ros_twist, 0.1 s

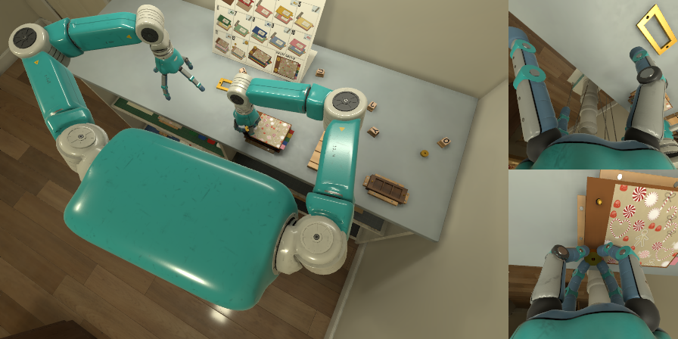R 377 39 52, 0 0 -100, -70 -71 1, 20, tips 0 -17 123, 17 0 123, 0 17 123, -17 0 123. L 396 289 179, 0 0 -100, 100 -8 0, 124, tips 0 69 123, 94 0 110, 0 -69 123, -96 0 108. Base. Camera -12 -202 845, 29 19 -94, 38 -92 -6

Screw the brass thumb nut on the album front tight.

right_twist: {linear: {x: 0.001, y: 0.001, z: -0.006}, angular: {x: -0.01, y: 0.00, z: -2.08}}
right_gripper: {position: 0.005}
right_thumb: {thumb_x: 0.000, thumb_y: 0.000, thumb_z: 0.000}
right_index: {index_x: 0.000, index_y: 0.000, index_z: 0.000}
right_middle: {middle_x: 0.000, middle_y: 0.000, middle_z: 0.000}
right_ring: {ring_x: 0.000, ring_y: 0.000, ring_z: 0.000}
left_twist: {linear: {x: 0.000, y: 0.000, z: 0.000}, angular: {x: 0.00, y: 0.00, z: 0.00}}
left_gripper: {position: 0.124}
left_thumb: {thumb_x: 0.000, thumb_y: 0.000, thumb_z: 0.000}
left_index: {index_x: 0.000, index_y: 0.000, index_z: 0.000}
left_middle: {middle_x: 0.000, middle_y: 0.000, middle_z: 0.000}
left_ring: {ring_x: 0.000, ring_y: 0.000, ring_z: 0.000}
cmd_vel: {linear: {x: 0.000, y: 0.000}, angular: {z: 0.00}}
